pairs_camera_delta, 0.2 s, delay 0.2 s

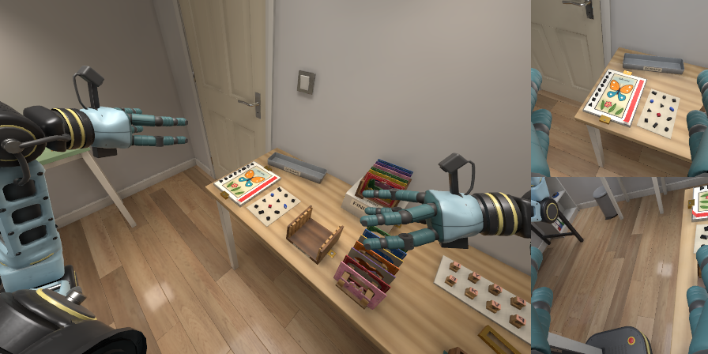R 187 67 351, -87 11 48, 45 -23 86, 112, tips 19 -66 131, 19 66 131, -19 66 131, -19 -66 131. L -233 -111 429, 40 -26 88, 91 26 -33, 112, tips 19 66 131, 19 -66 131, -19 -66 131, -19 66 131. Base. Head 23 40. Camera 1432, 0 -77 -64

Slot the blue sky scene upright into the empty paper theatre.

R: position x=+0 y=+0 z=-1 rotation rx=+0.1 ry=+0.0 rz=+0.1 | L: position x=+0 y=+0 z=-1 rotation rx=+0.1 ry=-0.1 rz=+0.0 | base forward=+35 left=+40 turn_left=+7.0
